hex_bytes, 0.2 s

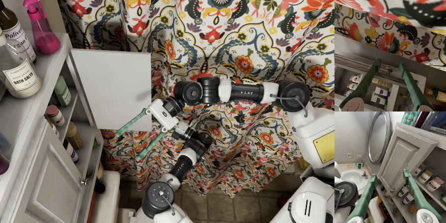R -84 741 376, -71 25 -66, -67 -51 54, 80. L -15 1013 666, -86 -13 50, -6 99 15, 56. Camera 2357, 3 83 56, 100 -4 0

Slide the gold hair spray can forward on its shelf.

7498AE8977128358CB5AD7AE7D76CA7A88B965E8BC
